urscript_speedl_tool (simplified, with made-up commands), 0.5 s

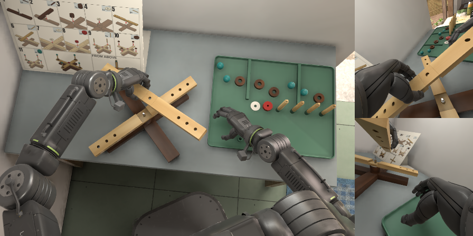R 133 1069 245, -49 87 3, -32 -21 92, 57, tips 12 4 105, 17 73 105, 3 74 105, -11 74 102, -23 76 91. L -110 983 331, 20 96 -17, -65 0 -76, 30, tips 13 -17 105, 17 -60 105, 3 -60 105, -11 -60 102, -23 -55 92. Base. Camera 1130, 0 97 25, 100 0 0

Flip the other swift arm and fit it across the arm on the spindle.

right: speedl(in_tool([0.000, 0.001, 0.000, 0.00, 0.00, 0.00]), a=5)
right: rq_move(75)
right: set_thumb([0.000, 0.000, 0.000])
right: set_index([0.000, 0.000, 0.000])
right: set_middle([0.000, 0.000, 0.000])
right: set_ring([0.000, 0.000, 0.000])
right: set_little([0.000, 0.000, 0.000])
left: speedl(in_tool([-0.006, 0.042, 0.044, -0.03, -0.43, 0.39]), a=5)
left: rq_move(206)
left: set_thumb([-0.003, 0.000, -0.002])
left: set_index([0.000, 0.000, 0.000])
left: set_middle([0.000, 0.000, 0.000])
left: set_ring([0.000, 0.000, 0.000])
left: set_little([0.000, 0.000, 0.000])
set_base([0.000, 0.000, 0.000])
